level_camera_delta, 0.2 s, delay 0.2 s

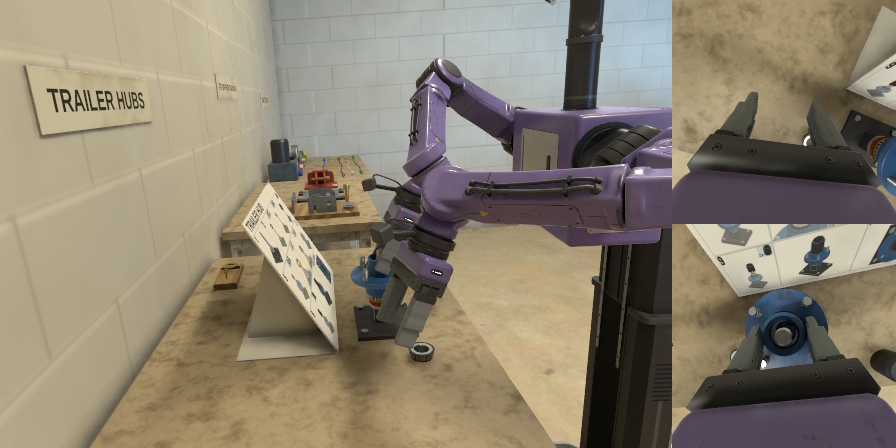R 71 321 866, -46 89 -1, -3 0 100, 59. L 69 338 625, -41 91 -10, -24 0 97, 70. Base. Camera 461, -2 26 96, 100 7 0

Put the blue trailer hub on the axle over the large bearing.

R503519501500500501489 L502499500500500500500 B500500500
